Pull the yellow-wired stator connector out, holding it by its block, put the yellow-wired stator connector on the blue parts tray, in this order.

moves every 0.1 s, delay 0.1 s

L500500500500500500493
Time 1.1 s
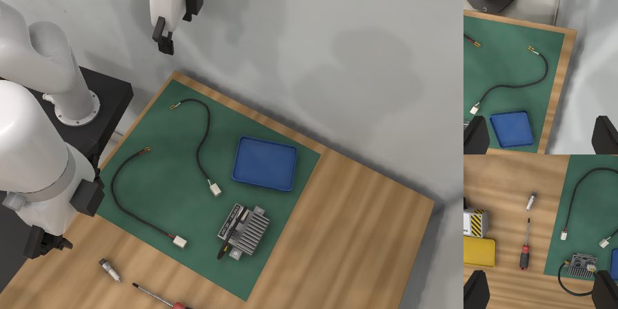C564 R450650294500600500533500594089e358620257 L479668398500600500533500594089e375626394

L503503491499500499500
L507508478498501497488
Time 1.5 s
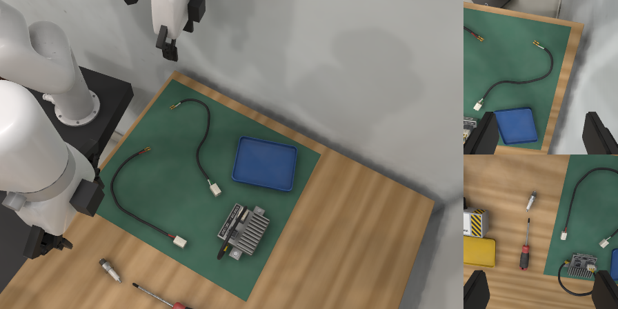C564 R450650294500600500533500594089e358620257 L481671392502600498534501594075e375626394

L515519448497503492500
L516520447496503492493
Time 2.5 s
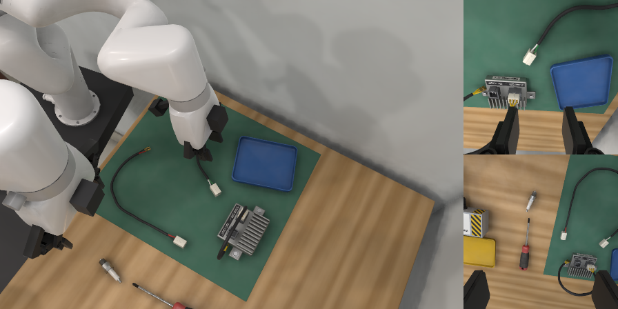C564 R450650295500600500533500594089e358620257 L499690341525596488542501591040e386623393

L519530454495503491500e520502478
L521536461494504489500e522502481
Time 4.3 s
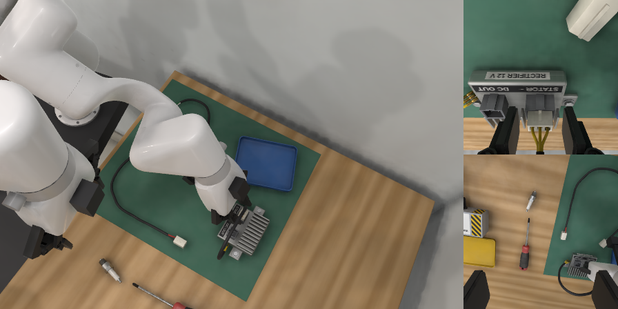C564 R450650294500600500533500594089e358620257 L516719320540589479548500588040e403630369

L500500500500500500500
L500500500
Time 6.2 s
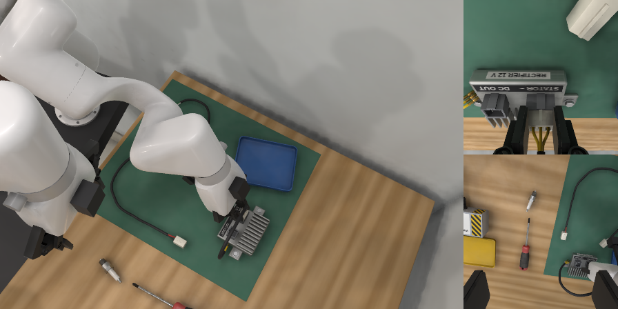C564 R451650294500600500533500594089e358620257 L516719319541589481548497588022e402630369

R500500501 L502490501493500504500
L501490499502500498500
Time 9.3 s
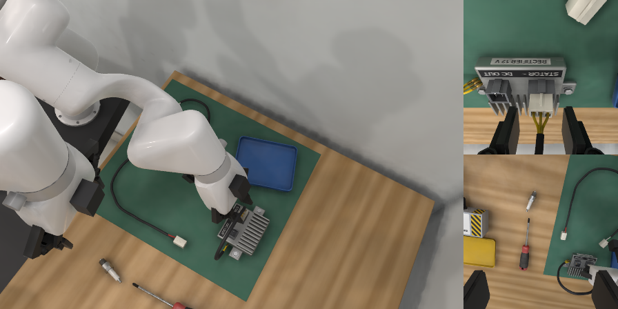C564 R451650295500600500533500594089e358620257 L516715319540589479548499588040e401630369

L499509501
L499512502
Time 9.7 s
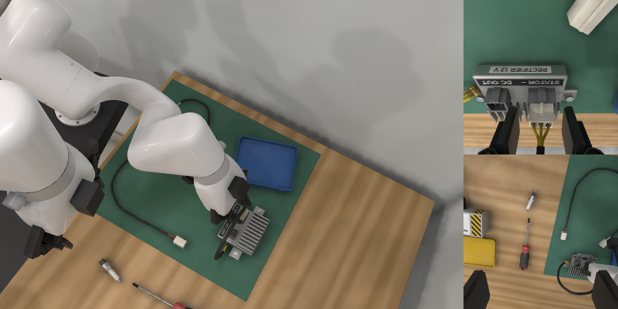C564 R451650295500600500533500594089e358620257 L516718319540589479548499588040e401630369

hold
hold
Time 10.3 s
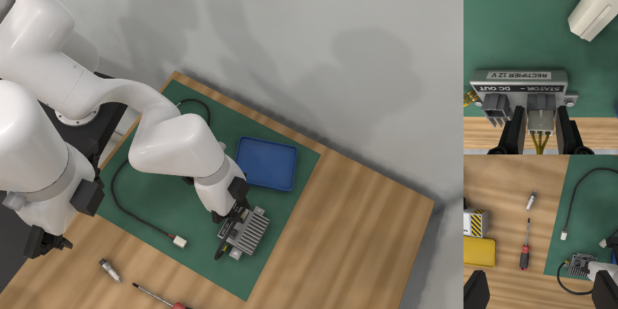C564 R450650295500600500533500594089e358620257 L516719319540589478548500588023e402630369

hold
L501498500
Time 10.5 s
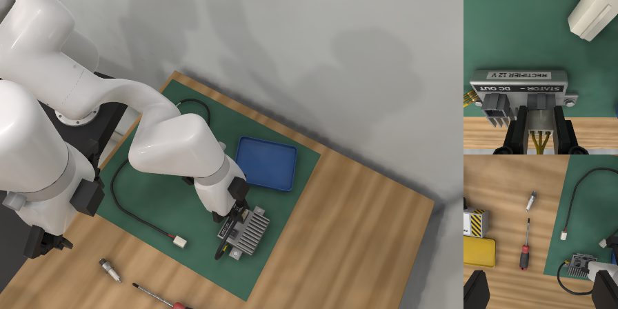C564 R450650295500600500533500594089e358620257 L516719319540589478548500588022e402630369

L501494499
L501493499
hold
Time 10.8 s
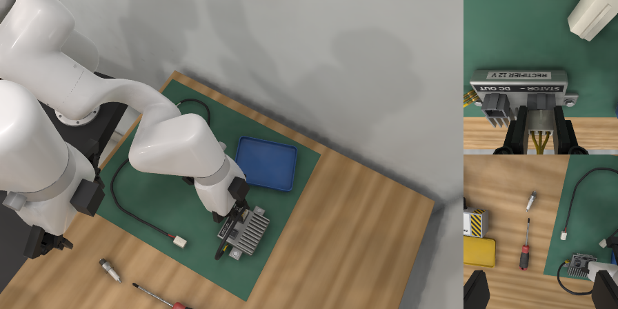C564 R451650295500600500533500594089e358620257 L516719319540589478548500588022e402630369

hold
hold
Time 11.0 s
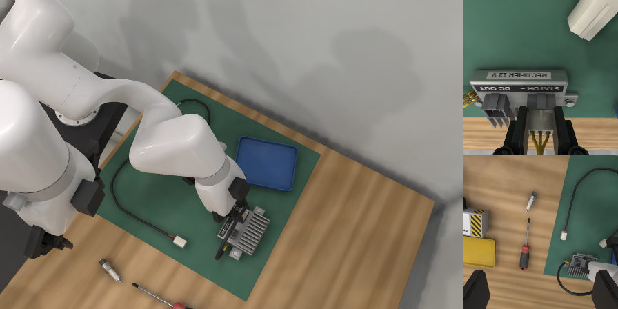C564 R451650295500600500533500594089e358620257 L516719319539589479548500588022e402630368

L501492499500500499500
L501492499503500497500
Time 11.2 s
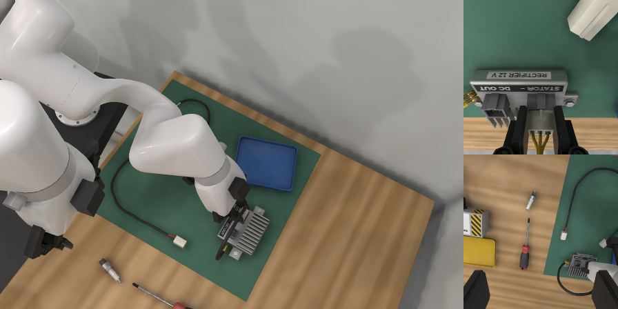C564 R451650295500600500533500594089e358620257 L516719319539589479548500588022e402630368

L500491499
L501491500496500501500
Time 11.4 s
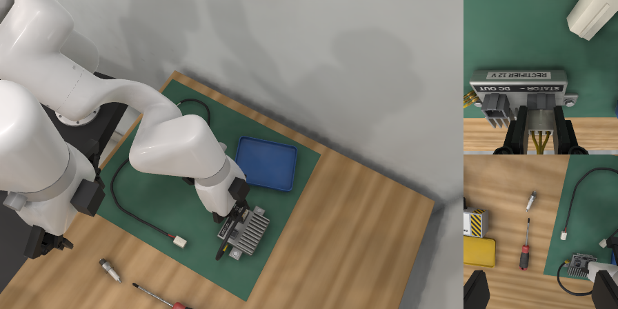C564 R451650295500600500533500594089e358620257 L516719319540590480548498588022e401631368

L502490501492500503500
L501490499499500499500
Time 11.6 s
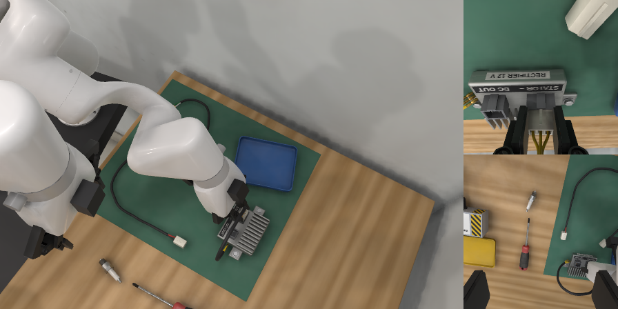C564 R451650295500600500533500594089e358620257 L516719319540590480548498588022e401631368

L500491497506500495500
L501491499500500499500
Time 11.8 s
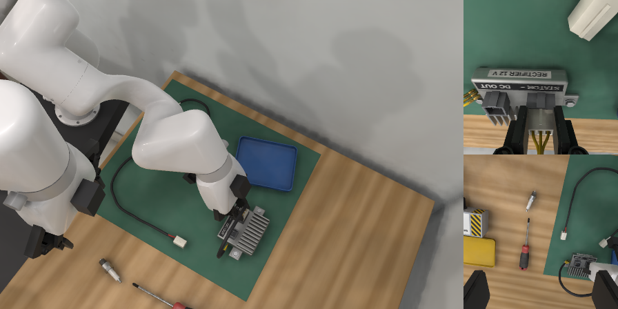C564 R451650295500600500533500594089e358620257 L516719320538590477548502588022e402630369

L502491501492500503500
L501491500498500499500
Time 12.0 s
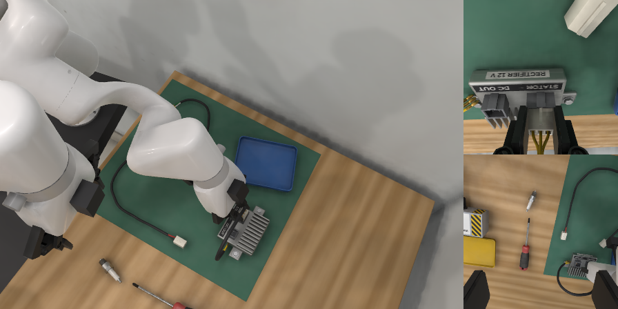C564 R451650294500600500533500594089e358620257 L516719319540590481548498588022e401631367

L499495497507500495500
L496498496505500497500
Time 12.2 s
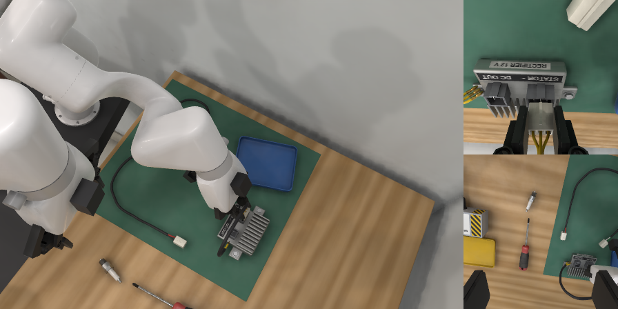C564 R450650295500600500533500594089e358620257 L517716320540589477548502588022e402629370

L502495502498499501500
hold
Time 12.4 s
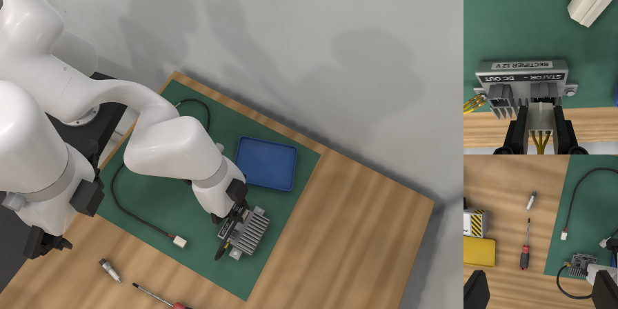C564 R450650294500600500533500594089e358620257 L515716318542589481548495588022e399631367

hold
hold
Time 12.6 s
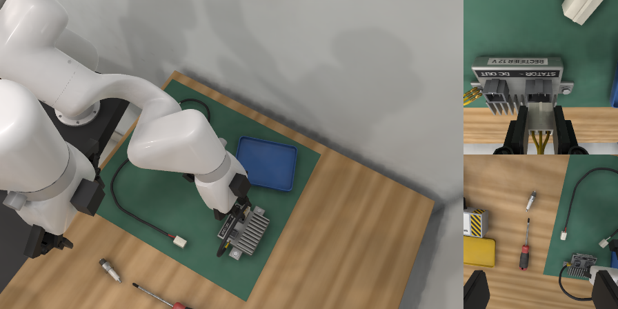C564 R451650295500600500533500594089e358620257 L517715320541589479547499588022e400630369

hold
hold
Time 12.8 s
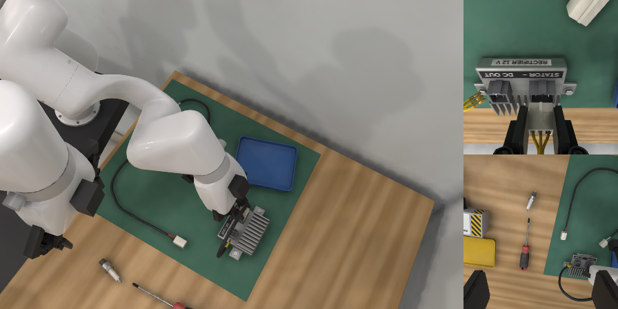C564 R451650295500600500533500594089e358620257 L516715319540589479548499588022e400630369

hold
hold
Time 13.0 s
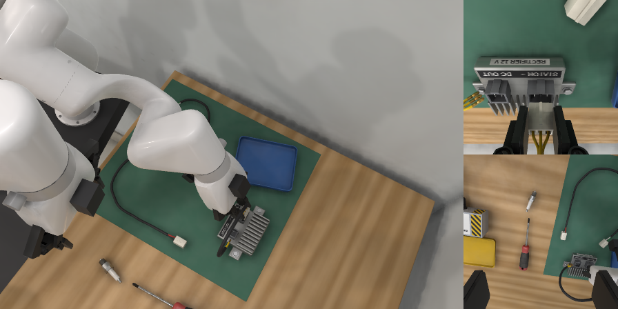C564 R451650295500600500533500594089e358620257 L516715319540589479548499588022e400630369

L500485501501500502500
L501470502502500505500
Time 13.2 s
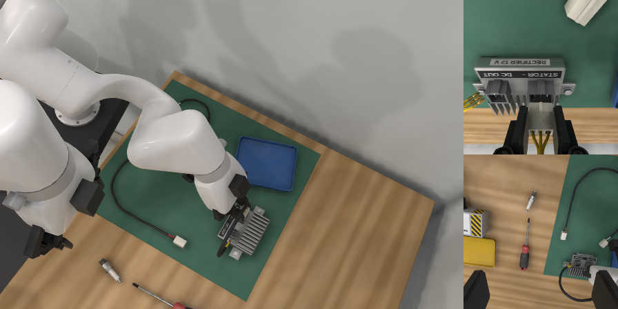C564 R451650295500600500533500594089e358620257 L516715319540589479548499588022e400630369

L504457505505500509500
L504460510509500515500
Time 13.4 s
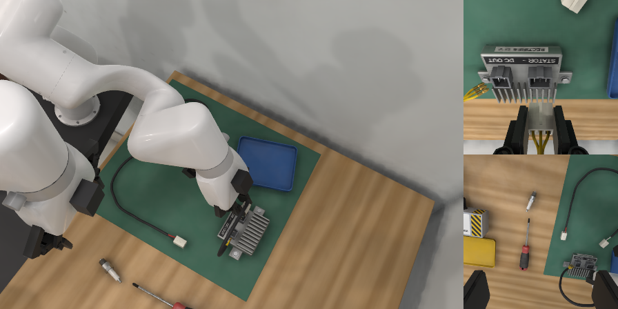C564 R450650295500600500533500594089e358620257 L516708320537591480548500588022e399630370

L507464517511500517500
L510473524511500518500
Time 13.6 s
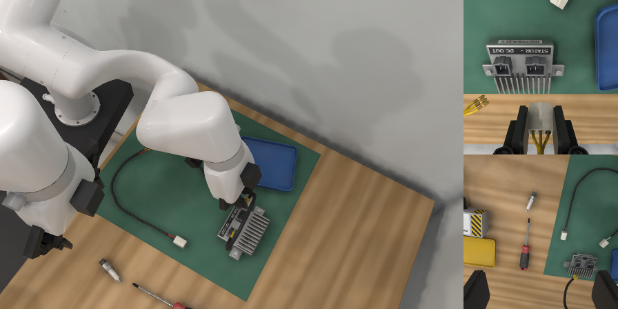C564 R450650295500600500533500594089e358620257 L517700322527595486548500588022e401630370

R500500500 L515481532511500518500
L519488538511500518500
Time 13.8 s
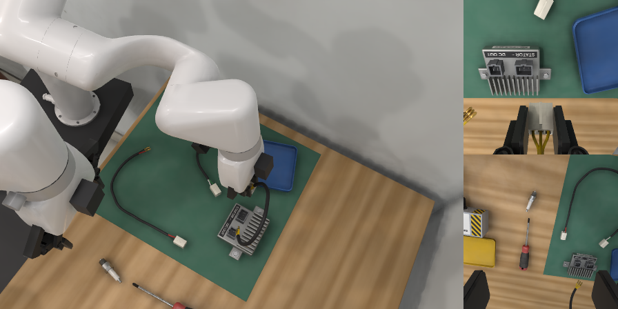C564 R450650295500600500533500594089e358620257 L519695327515599492548500588022e407630369

L521496542510500518500
L521503542510500518500
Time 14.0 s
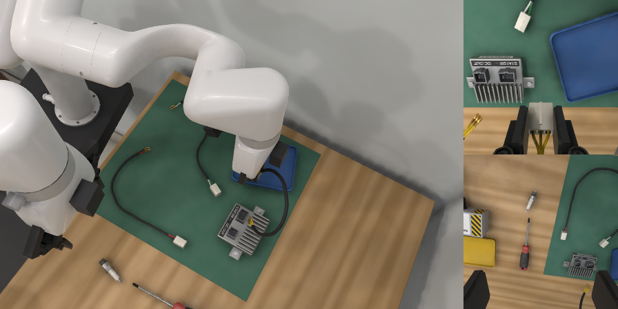C564 R450650295500600500533500594089e358620257 L522693335503600499548499588022e416633367

L518512537511500518500
L514519530511500518500
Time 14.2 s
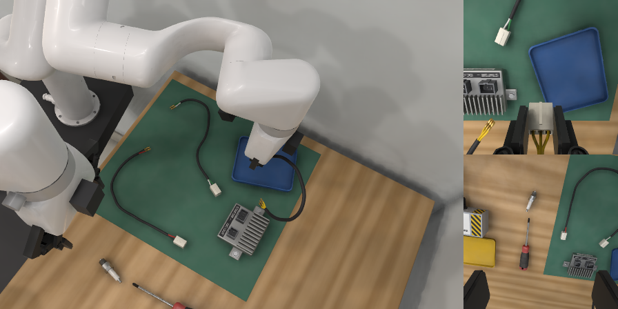C564 R450650295500600500533500594089e358620257 L526694344491599506548499588022e426637365

L510528522511500518500
L507534517510500518500
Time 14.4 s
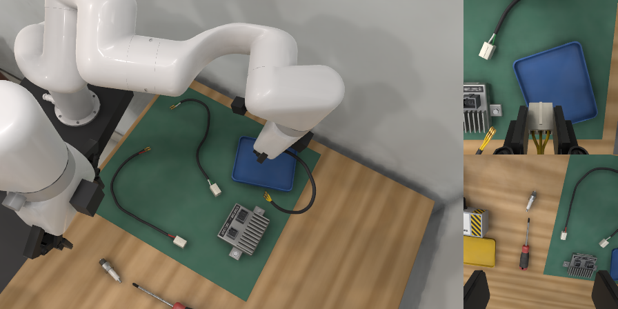C564 R450650294500600500533500594089e358620257 L528697348482598511548499588022e437644364

L504542511510500518500
L502546508510500517500
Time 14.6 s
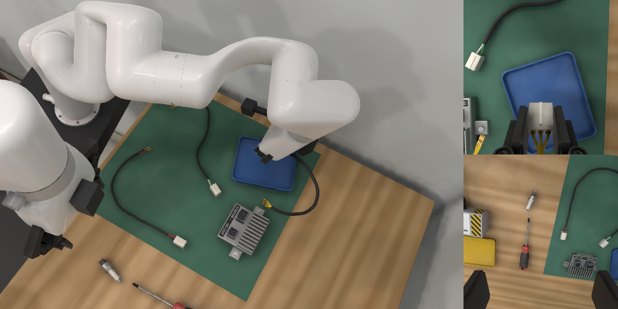C564 R450650295500600500533500594089e358620257 L529705352467592519548499587022e448652365

L500543505508500514500
L500538504505499510500
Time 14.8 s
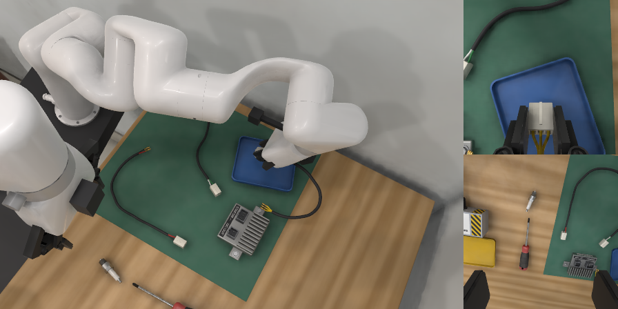C564 R450650295500600500533500594089e358620257 L530712353459588523549499587022e458663368

L500527502502499505500
L500519501
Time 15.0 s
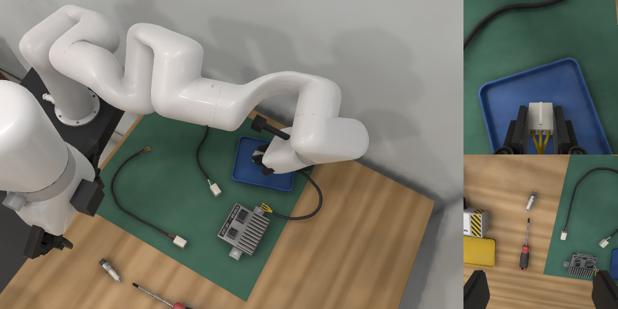C564 R450650295500600500533500594089e358620257 L530721354452583527548500588022e465673373

hold
L501502499
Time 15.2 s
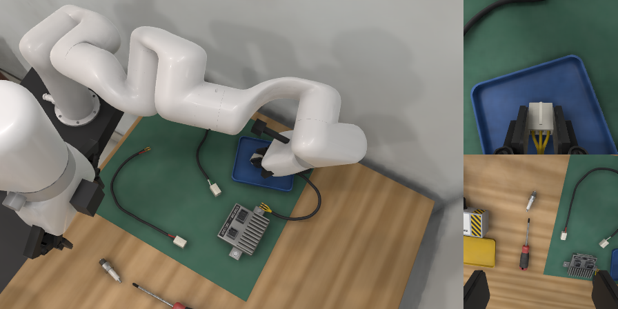C564 R450650294500600500533500594089e358620257 L529724354450583527548500588022e466675373

L501501500500500499500
hold
